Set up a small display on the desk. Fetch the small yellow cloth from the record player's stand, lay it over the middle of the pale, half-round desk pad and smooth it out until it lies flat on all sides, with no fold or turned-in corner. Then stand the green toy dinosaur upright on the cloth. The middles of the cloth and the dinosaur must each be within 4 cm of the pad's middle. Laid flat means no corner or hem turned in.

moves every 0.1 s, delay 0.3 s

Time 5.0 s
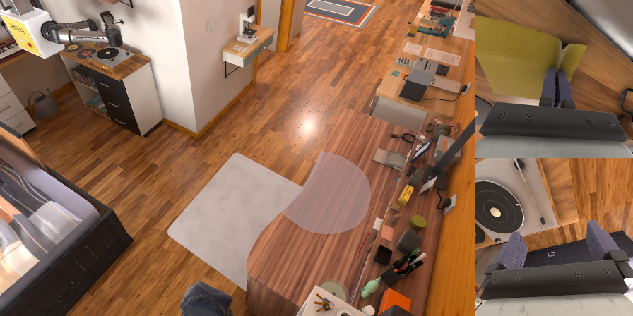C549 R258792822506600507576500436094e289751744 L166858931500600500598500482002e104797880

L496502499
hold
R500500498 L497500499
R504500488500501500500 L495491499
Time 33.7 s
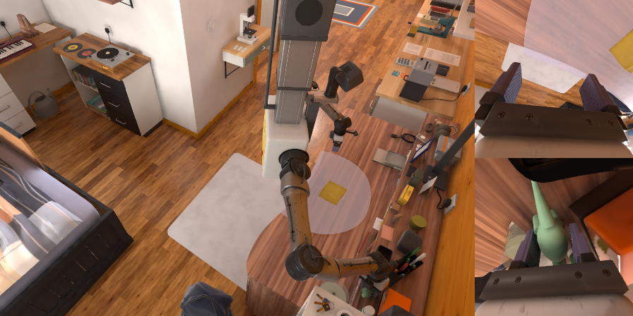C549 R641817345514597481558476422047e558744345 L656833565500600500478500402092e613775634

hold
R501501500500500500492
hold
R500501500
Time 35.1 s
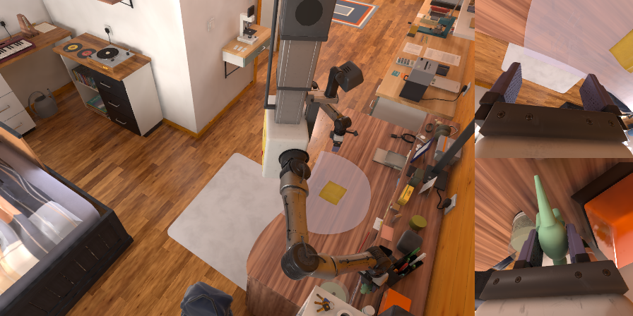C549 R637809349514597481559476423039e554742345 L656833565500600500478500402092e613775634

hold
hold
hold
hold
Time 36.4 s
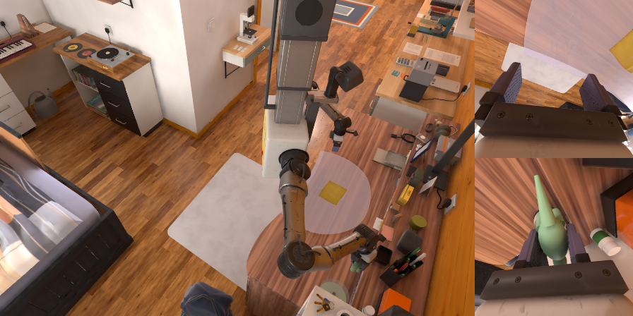C549 R631804370514597481558476423039e551740346 L656833565500600500478500402092e613775634

R506516554501498501500e551522504
R507517553501497501500e553521507
R507516551
R507516551501497501500
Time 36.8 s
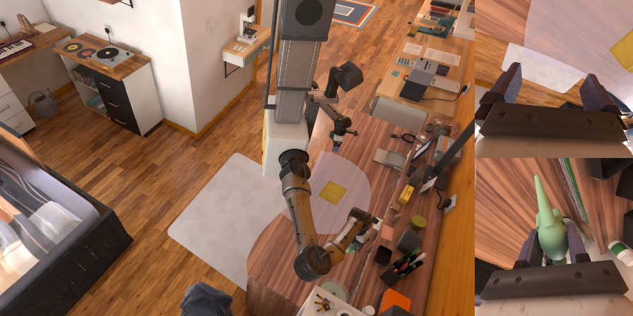C549 R633809392514597481560477424039e566746345 L656833565500600500478500402092e613775634

R506517552
R507517552501498501500
R506517552501498501500e552527530
R506516552501497501500e550525534
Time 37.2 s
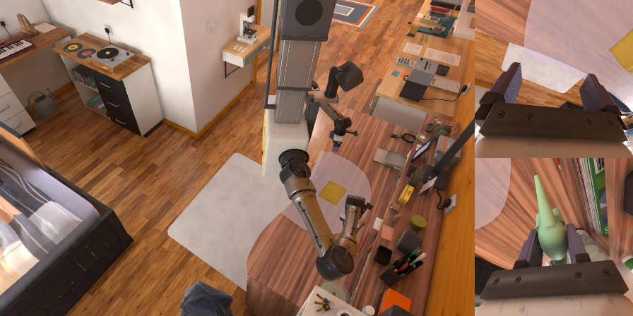C549 R636816413514598483563478426039e588756349 L656833565500600500478500402092e613775634

R506516552501497500500
R507516552501497500500
R507516551501498501500
R506516551501498501500
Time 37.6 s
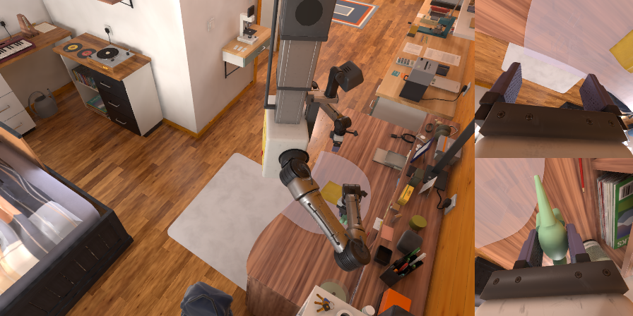C549 R639823435513598484566479428039e610767361 L656833565500600500478500402092e613775634

R506516551501498501500
R506516552501497500500e528519549
R507516552501497500500e525516550
R507516552
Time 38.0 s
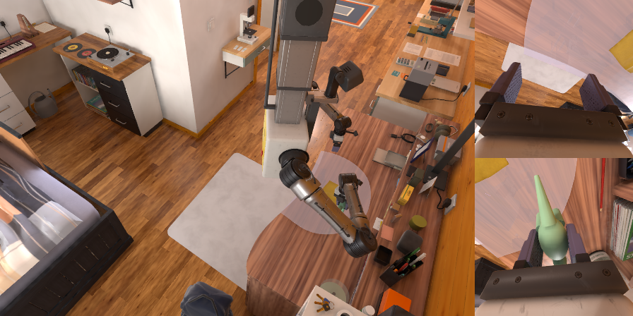C549 R642830456513598486568481430039e626779379 L656833565500600500478500402092e613775634

R506516551501498501500
R506517551501497501500
R506518549501497501500
R506519546501498500500
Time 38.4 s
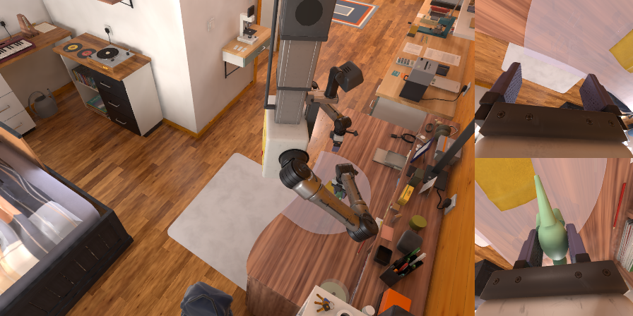C549 R645837480512598487571482432039e638788404 L656833565500600500478500402092e613775634

R504522536501498500500
R503525525
R502529512e496510514
R501529504e495509507
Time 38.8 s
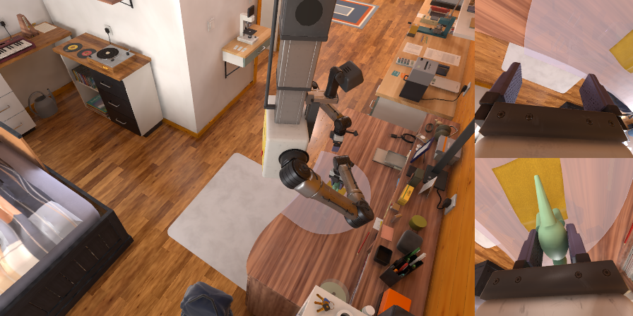C549 R648844497512599488573483434039e641793419 L656833565500600500478500402092e613775634

R500525500
R500519499
R500514499
R500511499500500500525
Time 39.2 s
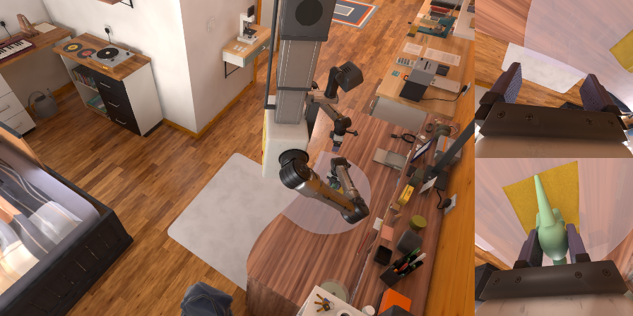C549 R648856502512599488574483435039e639797427 L656833565500600500478500402092e613775634

R500506500
R500502500
hold
hold
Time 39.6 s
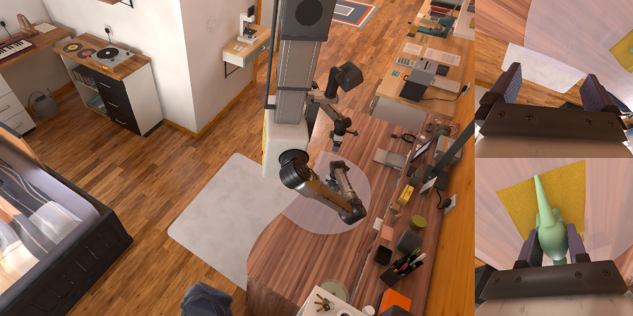C549 R648862502512599488574484435039e637800427 L656833565500600500478500402092e613775634

hold
hold
hold
hold
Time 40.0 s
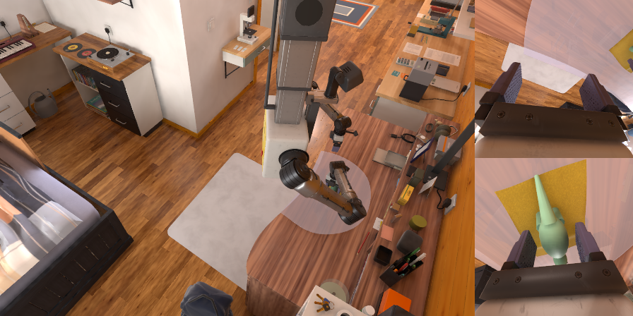C549 R648862502512599489574484435064e637800427 L656833565500600500478500402092e613775634

hold
R499491501
R498480502500500500530
R496468502
R493461498
R489455489e509482487
R486453480e508481480
